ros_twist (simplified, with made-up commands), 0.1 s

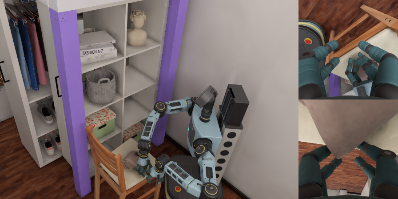R 411 182 494, -10 26 -96, -71 -69 -12, 26, tips 19 -21 131, 19 21 131, -19 21 131, -19 -21 131. L 353 284 573, 15 -14 -98, 99 6 14, 35, tips 19 26 131, 19 -25 131, -19 -25 131, -19 25 131. Camera 480 1270 1955, -3 -79 -61, -100 -2 9

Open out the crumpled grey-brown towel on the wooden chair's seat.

right_twist: {linear: {x: 0.000, y: 0.000, z: 0.000}, angular: {x: 0.00, y: 0.00, z: 0.00}}
right_gripper: {position: 0.017}
right_thumb: {thumb_x: 0.000, thumb_y: 0.000, thumb_z: 0.000}
right_index: {index_x: 0.000, index_y: 0.000, index_z: 0.000}
right_middle: {middle_x: 0.000, middle_y: 0.000, middle_z: 0.000}
right_ring: {ring_x: 0.000, ring_y: 0.000, ring_z: 0.000}
left_twist: {linear: {x: 0.000, y: 0.000, z: 0.000}, angular: {x: 0.00, y: 0.00, z: 0.00}}
left_gripper: {position: 0.035}
left_thumb: {thumb_x: 0.000, thumb_y: 0.000, thumb_z: 0.000}
left_index: {index_x: 0.000, index_y: 0.000, index_z: 0.000}
left_middle: {middle_x: 0.000, middle_y: 0.000, middle_z: 0.000}
left_ring: {ring_x: 0.000, ring_y: 0.000, ring_z: 0.000}
